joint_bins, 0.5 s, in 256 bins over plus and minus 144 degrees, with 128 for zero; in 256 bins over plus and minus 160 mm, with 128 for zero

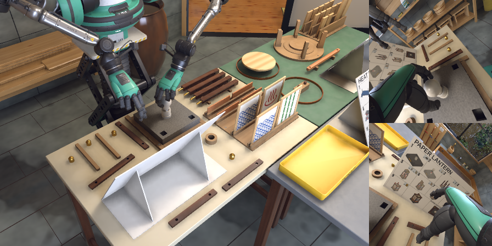R joints -34 131 24 128 59 -43 87, 454 -209 236, 0 0 -100, 100 0 0, 96, tips 15 -12 123, 24 105 124, 6 106 125, -10 40 66, -21 39 59. L joints 89 39 -110 110 85 -34 -10, 385 -8 126, 0 1 -100, -18 98 1, 56, tips 15 -11 124, 24 -83 125, 6 -82 125, -10 -41 66, -22 -39 60. Torso joints 322. Base. Camera 1241 -667 980, -55 49 -67, 66 75 1

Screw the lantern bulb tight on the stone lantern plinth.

128 128 128 128 128 128 128 255 128 128 128 128 128 128 128 128 128 128 128 128 128 128 128 114 127 139 137 85 102 189 151 128 128 128 128 128 128 128 128 128 128 128 128 128 128 128 130 128 128 128
